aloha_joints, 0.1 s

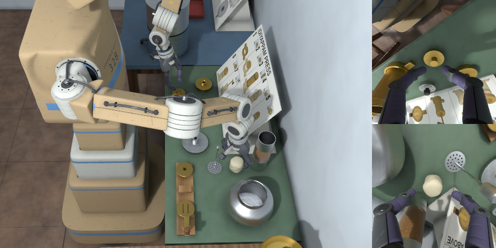R joints 99 21 -127 71 -52 16 12, 506 -249 82, 10 9 -99, -67 74 0, 69, tips 0 -43 146, 0 42 146. L joints 87 16 -111 126 -69 -33 76, 306 114 63, 26 -16 -95, 51 86 0, 28, tips 0 23 146, 0 -22 147. Torso joints 494. Base. Camera 277 -942 1219, 4 59 -80, 100 -3 3
[1.524, 0.272, -1.943, 2.199, -1.212, -0.585, 1.333, 0.22, 0.000, 0.023, 0.146, 0.000, -0.022, 0.147, 1.733, 0.373, -2.209, 1.239, -0.901, 0.275, 0.213, 0.55, 0.000, -0.043, 0.146, 0.000, 0.042, 0.146, 0.494, 0.000, 0.000, 0.000]

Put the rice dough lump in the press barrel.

[1.524, 0.273, -1.943, 2.198, -1.211, -0.583, 1.331, 0.22, 0.000, 0.023, 0.145, 0.000, -0.022, 0.147, 1.705, 0.359, -2.214, 1.203, -0.885, 0.275, 0.202, 0.55, 0.000, -0.043, 0.146, 0.000, 0.042, 0.146, 0.494, 0.000, 0.000, 0.000]
